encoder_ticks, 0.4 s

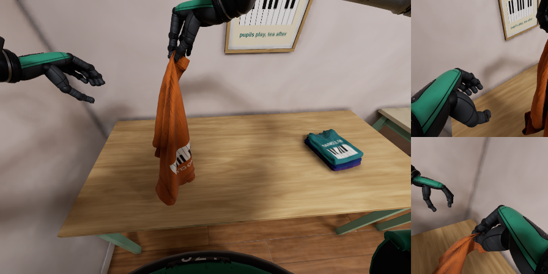R joints 115 39 -97 96 116 -39 21, 489 41 583, -5 47 -88, 74 61 28, 0, tips 14 44 124, 23 51 126, 5 53 126, -12 47 122, -28 49 109. L joints 32 86 -18 118 92 -44 25, 481 270 504, 24 -41 -88, -93 15 -32, 47, tips 15 -16 124, 21 -78 126, 4 -77 125, -12 -79 121, -27 -80 109. Torso joints 445. Base. Camera 82 -5 707, 70 -5 -71, -7 -100 0
3358,2493,946,3146,3363,1599,2281,0,14,44,124,23,51,126,5,53,126,-12,47,122,-28,49,109,2409,3027,1838,3390,3092,1548,2334,47,15,-16,124,21,-78,126,4,-77,125,-12,-79,121,-27,-80,109,445,0,0,2048

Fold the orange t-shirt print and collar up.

3247,2575,1134,3130,3230,1456,2201,0,21,86,97,17,24,111,5,38,118,-12,47,122,-27,50,109,2409,3027,1839,3389,3094,1547,2333,47,15,-16,124,21,-78,126,4,-78,125,-13,-78,122,-27,-80,109,444,0,0,2048
